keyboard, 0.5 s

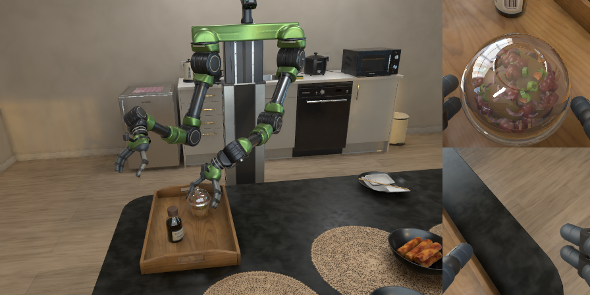R -380 512 1114, -31 77 -56, -87 -1 48, 84, tips 0 -51 145, 12 50 147, -12 50 147. L -102 635 1083, -36 75 -56, -84 0 54, 107, tips 0 62 146, 12 -63 147, -12 -61 147. Camera 703, -1 36 93, 100 4 0

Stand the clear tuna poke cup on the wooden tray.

L> d39 r72 w62 z8
